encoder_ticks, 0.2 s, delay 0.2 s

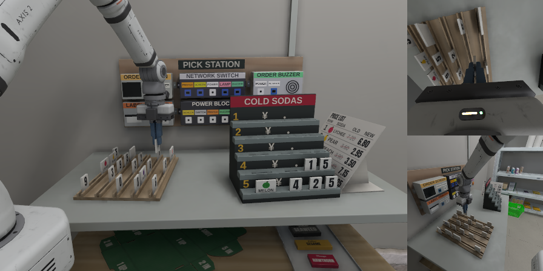R joints 13 37 97 0 46 -11, 608 -122 105, 0 0 -100, -2 -100 0, 4. Torso joints 494. Camera -226 -404 337, 96 15 -24, 15 -99 -1
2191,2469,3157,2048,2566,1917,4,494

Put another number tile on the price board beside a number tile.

2297,2400,3196,2050,2594,2016,0,494
